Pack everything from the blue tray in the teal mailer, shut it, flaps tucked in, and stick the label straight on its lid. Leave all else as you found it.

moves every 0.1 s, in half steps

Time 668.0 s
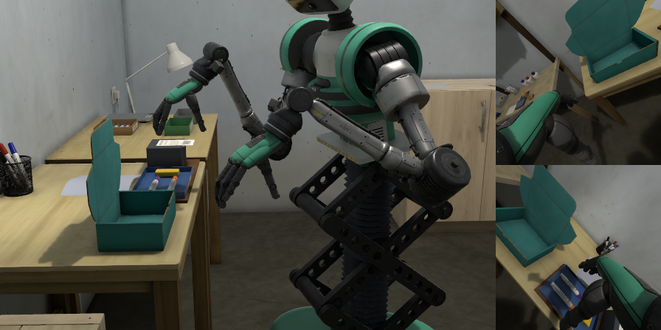C516 R453583637500600500404500472096t515488623i521606624m504606625r487607622l472604602e514601676 L497596538500600500596501528096t515512623i521394624m504394625r487393622l472396602e596588541

hold
Lm500502500
Li498500500m500519499r500511501l500502501
Li496500500m500544485r500542494l502524507
Li495500500m501555462r502563467l506554496
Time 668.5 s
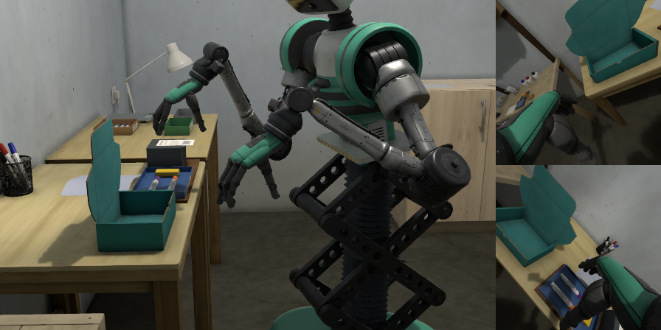C516 R453583637500600500404500472096t515488623i521606624m504606625r487607622l472604602e514601676 L497596538500600500596501528086t515512623i518395624m504428617r487423620l473411608e596588541

Lm502541456r503550448l507561468
Li498500500m502517469r502523457l505538455
Lm501504488l501511465
Lm500501494l500500486
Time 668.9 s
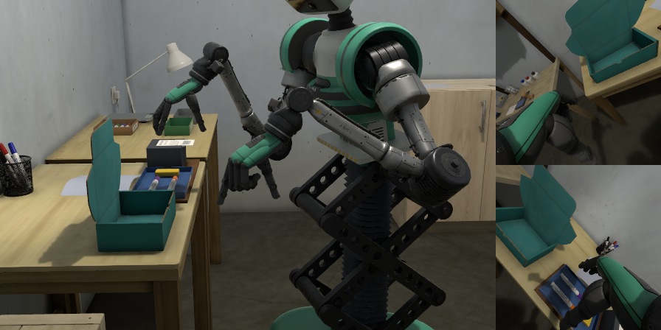C516 R453583637500600500404500472096t515488623i521606624m504606625r487607622l472604602e514601676 L497596538500600500596501528072t515512623i515395624m506456579r490461571l478462564e596588541

Lm500500496r500500498l501500497
Rm500498500 Lr500500498l501500498
Ri498500500m500481499r500489501l500498501 Lr500500498
Ri496500500m500456485r500458494l502476507 Lm500500499r500500498
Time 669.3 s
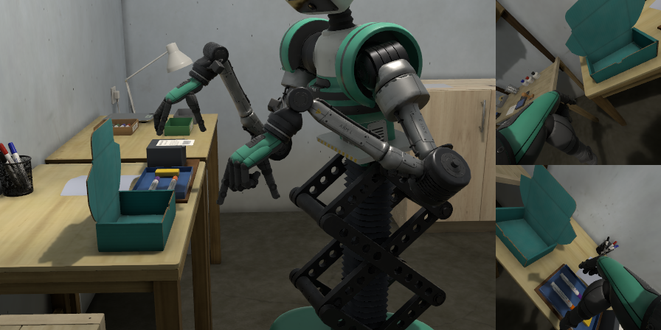C516 R453583637500600500404500472096t515488623i520606624m504594625r487599622l472602603e514601676 L497596538500600500596501528072t515512623i515394624m506456575r490461568l479462561e596588541

Ri495500500m502445462r502437467l506446496 Ll500500499
Rm502459456r503450448l507439468 Lr500500499
Ri498500500m502483469l505462455 Lr500499499l500499499
Rl501489465
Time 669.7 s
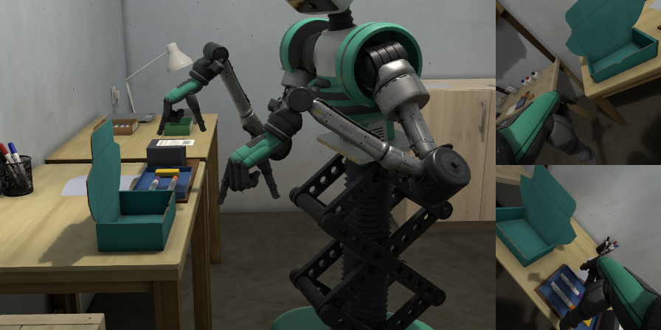C516 R453583637500600500404500472071t515488623i516605624m506544579r490540572l479537570e514601676 L497596538500600500596501528072t515512623i515394624m506456574r490460567l479461560e596588541

Rm500499494l500500486 Lr500499499
Rm500500496r500500495l501500495
R500492500l501501496 L500492500
R502474499r500501497l500501497e504478499 L500476500e500482500
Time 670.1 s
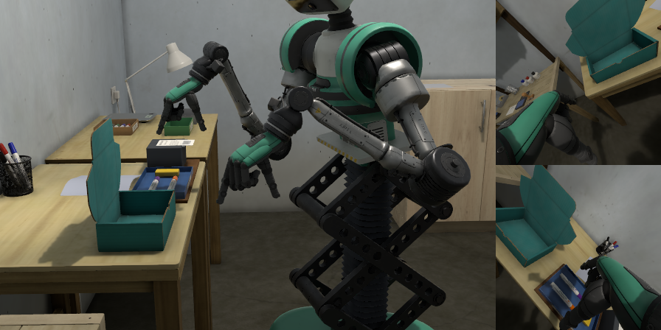C516 R453582637500600500404500472072t515488623i515605624m506544575r490540567l479539560e514601676 L497595538500600500596500528072t515512623i515394624m506456574r490460566l479461560e595588541

R502456501e510456499 L500458500499500502500e502462501
R502446501499500502500e513444501 L502446501e505448503
R502454501e513450503 L504452501500500500500e502452499
R500464500500500500500e513454503 L500462500e501456502
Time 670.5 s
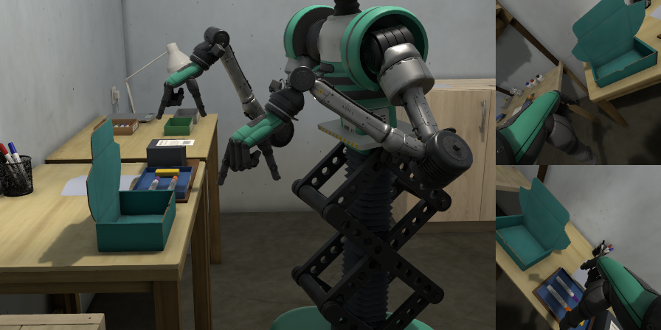C516 R454571637499600500404499472072t515488623i515605624m506544575r490541566l479539560e516591675 L498585538499600499596501528072t515512623i515394624m506456574r490460566l479461560e596580541

R496480499e514464505 L498480499501500498500e503464503
R498496499 L498496501
hold
hold
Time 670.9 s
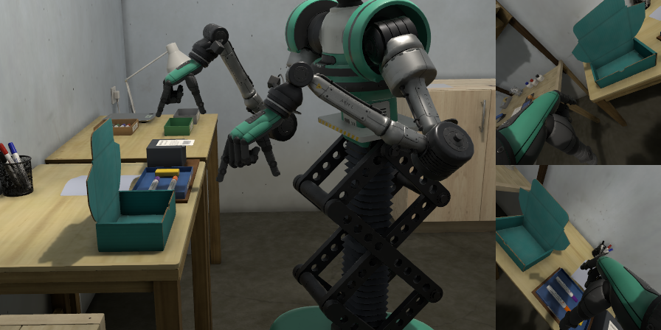C516 R453571637500600500404500472072t515488623i515606624m506544575r490541566l479539560e518587676 L497584538500600500596500528072t515512623i515394624m506456574r490460566l479461560e596575541

R498496501500500500500
hold
hold
R497502503
R489510507500498500500e495502520
